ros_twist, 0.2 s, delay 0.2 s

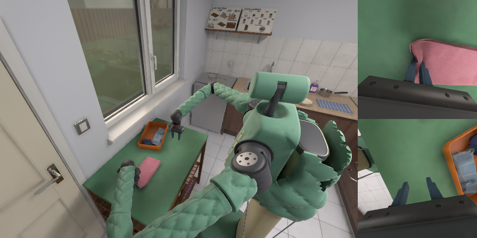R 595 -144 952, 0 0 -100, 100 1 0, 46. L 702 261 816, 0 -15 -99, -2 -99 15, 11. Base. Camera 178 721 1824, 34 -74 -58, -90 -43 2

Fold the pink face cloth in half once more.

right_twist: {linear: {x: 0.000, y: 0.000, z: 0.000}, angular: {x: 0.00, y: 0.00, z: 0.00}}
right_gripper: {position: 0.046}
left_twist: {linear: {x: 0.000, y: 0.000, z: 0.000}, angular: {x: 0.00, y: 0.00, z: 0.00}}
left_gripper: {position: 0.006}
cmd_vel: {linear: {x: 0.000, y: 0.000}, angular: {z: 0.00}}
